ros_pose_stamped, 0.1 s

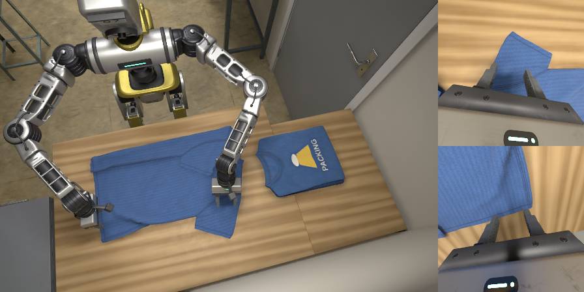R 563 -261 103, 13 1 -99, 99 2 13, 53. L 614 231 96, 50 -7 -87, -21 -98 -4, 56. Base. Camera 804 125 1223, -36 11 -93, 22 97 3
right_pose: {position: {x: 0.5634, y: -0.2608, z: 0.1030}, orientation: {x: 0.700, y: 0.711, z: 0.047, w: 0.044}}
right_gripper: {position: 0.0530}
left_pose: {position: {x: 0.6139, y: 0.2308, z: 0.0964}, orientation: {x: 0.960, y: -0.109, z: 0.259, w: 0.006}}
left_gripper: {position: 0.0565}
base: {forward: 0.0000, left: 0.0000, turn_left: 0.000}

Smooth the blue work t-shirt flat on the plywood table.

right_pose: {position: {x: 0.5758, y: -0.2607, z: 0.1030}, orientation: {x: 0.700, y: 0.711, z: 0.050, w: 0.047}}
left_pose: {position: {x: 0.6300, y: 0.2266, z: 0.0962}, orientation: {x: 0.955, y: -0.116, z: 0.274, w: 0.008}}
left_gripper: {position: 0.0549}
base: {forward: -0.0001, left: 0.0000, turn_left: 0.000}
